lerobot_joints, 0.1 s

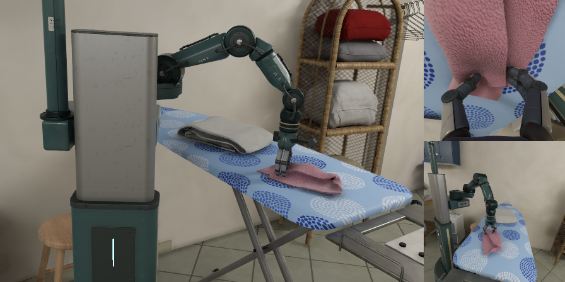R joints 55 44 56 85 0 40 109, 80 -493 926, 0 1 -100, -88 47 0, 43, tips 0 -29 122, 10 28 123, -10 28 124. Torso joints 789. Camera -1167 -163 1385, 95 -8 -29, -6 -100 6
{"j1.pos": 54.9, "j2.pos": 44.3, "j3.pos": 56.3, "j4.pos": 84.6, "j5.pos": 0.0, "j6.pos": 39.6, "j7.pos": 109.2, "grip.pos": 40, "thumb_x.pos": 0.0, "thumb_y.pos": -29.1, "thumb_z.pos": 122.2, "index_x.pos": 9.7, "index_y.pos": 27.9, "index_z.pos": 123.3, "middle_x.pos": -9.7, "middle_y.pos": 28.3, "middle_z.pos": 123.5, "t1.pos": 788.7}

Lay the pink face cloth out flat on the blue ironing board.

{"j1.pos": 54.9, "j2.pos": 44.1, "j3.pos": 56.9, "j4.pos": 84.3, "j5.pos": 0.0, "j6.pos": 39.3, "j7.pos": 109.2, "grip.pos": 40, "thumb_x.pos": 0.0, "thumb_y.pos": -29.2, "thumb_z.pos": 122.2, "index_x.pos": 9.7, "index_y.pos": 28.0, "index_z.pos": 123.3, "middle_x.pos": -9.7, "middle_y.pos": 28.6, "middle_z.pos": 123.5, "t1.pos": 788.7}
